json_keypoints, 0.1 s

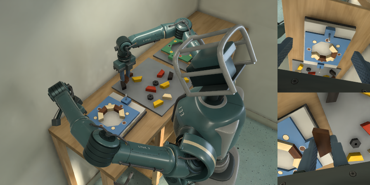R 492 -247 160, 0 0 -100, -43 -90 0, 25. L 510 157 255, -7 -28 -96, 97 -26 0, 110. Base. Camera 6 758 1139, 27 -66 -70, -93 -38 0
{"right": {"points": [492.6, -246.7, 280.3, 502.0, -226.5, 160.3, 482.9, -267.0, 160.4]}, "left": {"points": [518.9, 190.0, 370.2, 572.8, 140.1, 255.2, 447.2, 173.6, 255.3]}, "base": [0.0, 0.0, 0.000]}

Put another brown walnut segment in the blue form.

{"right": {"points": [495.4, -183.9, 280.3, 499.0, -173.6, 160.4, 491.8, -192.3, 160.3]}, "left": {"points": [518.9, 190.4, 370.1, 572.8, 140.4, 255.1, 447.2, 173.9, 255.1]}, "base": [0.1, 0.0, 0.000]}
